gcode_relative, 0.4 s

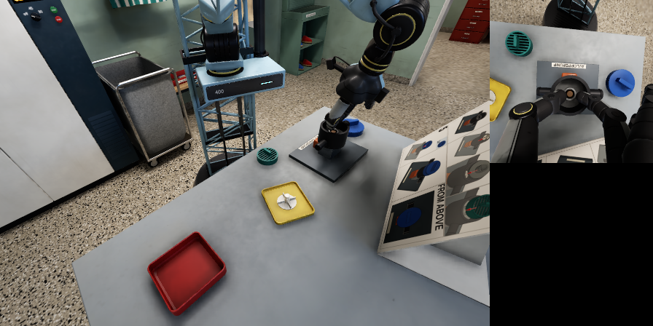R 567 214 136, -31 -6 -95, -41 91 7, 17, tips 0 -21 176, 30 125 156, 0 19 178, -30 124 158. Camera 1043 -196 505, -72 18 -67, 30 95 -6

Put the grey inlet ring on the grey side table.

G91 G1 X-0.1 Y-0.1 Z-14.8 A0.0 B0.0 C0.0 S16.1
